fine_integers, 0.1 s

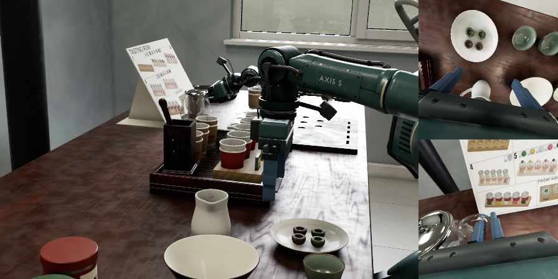R 772 -440 102, 90 2 -43, 2 -100 1, 12. L 381 387 141, 0 0 -100, 0 100 0, 110. Base. Camera 264 1299 476, 24 -93 -27, -97 -26 2
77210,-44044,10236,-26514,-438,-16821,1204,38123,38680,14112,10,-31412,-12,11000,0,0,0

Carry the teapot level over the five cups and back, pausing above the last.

76982,-43689,13135,-26443,-343,-16793,31,38074,38707,14116,10,-31419,-3,11000,-13,-10,0
